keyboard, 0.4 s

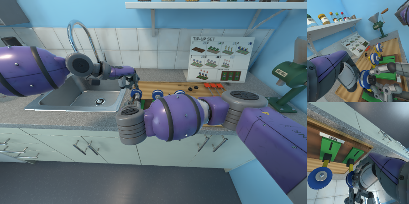R -79 302 338, 4 -4 100, -47 88 5, 22, tips 15 27 124, 24 64 126, 6 64 125, -10 40 66. L -80 281 386, 33 93 14, -74 35 -58, 0, tips 21 -44 80, 17 -51 125, 6 -44 74, -10 -40 66. Base. Head 2 44. Camera 424, 0 69 72, 100 0 0

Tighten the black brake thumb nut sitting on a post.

R> r1 i1 j27 x17 thumb 0 9 -2 index -1 -4 -1 middle 1 -4 -1 ring 0 0 -3
